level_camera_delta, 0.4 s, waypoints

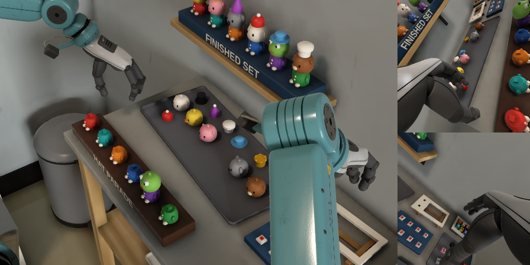R 187 581 518, 0 100 0, 82 0 57, 96, tips 15 -12 123, 21 106 124, 4 106 125. L -183 731 962, 0 100 0, -99 0 12, 50, tips 15 -14 125, 24 -79 125, 7 -79 125. Base. Camera 832, 0 66 75, 100 0 0

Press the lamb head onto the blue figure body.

R500500500500500500500 L636540563501496501501t500500500i500500500m500500500
